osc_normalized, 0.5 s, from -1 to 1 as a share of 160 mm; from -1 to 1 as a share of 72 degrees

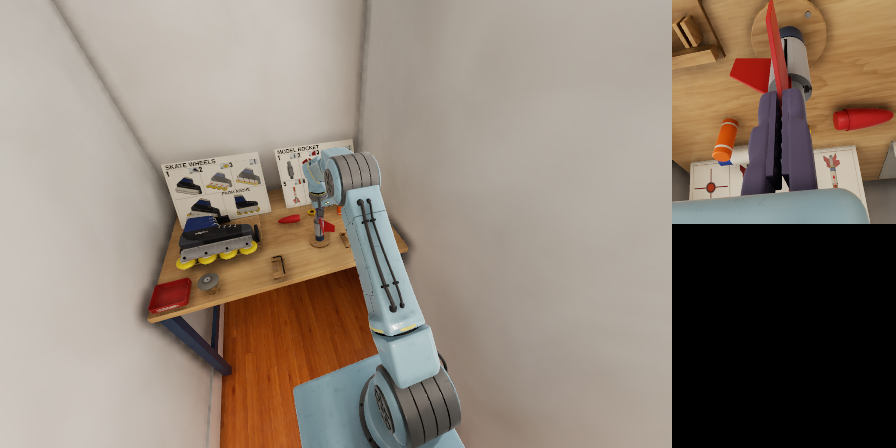R 683 -1 172, -1 -1 -100, -2 100 -1, 2. Camera 19 158 742, 70 -24 -67, -32 -95 0

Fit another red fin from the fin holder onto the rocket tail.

[-0.001, -0.001, -0.220, 0.000, 0.000, 0.000, 1.00]
